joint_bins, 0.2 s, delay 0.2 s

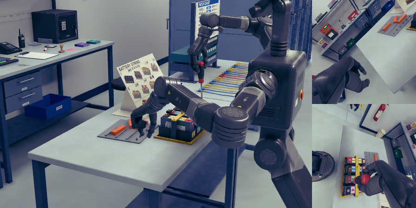R joints 127 59 -106 111 116 -77 -7, 378 -223 319, -14 -23 -96, 52 81 -27, 25, tips 17 30 125, 23 72 128, 2 68 130, -10 40 66, -21 39 59. L joints 134 96 -127 128 76 -65 26, 366 371 201, 0 0 -100, -99 17 0, 6, tips 16 -32 124, 16 -62 126, 6 -43 74, -10 -40 66, -22 -39 59. Torso joints 374. Base. Camera -306 1658 792, 42 -85 -31, -90 -44 0

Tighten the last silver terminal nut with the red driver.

131 123 130 128 127 128 143 27 128 128 128 128 128 128 128 128 128 128 128 128 128 128 128 128 128 128 128 128 128 128 16 128 128 128 128 128 128 128 128 128 128 128 128 128 128 128 128 128 128 128
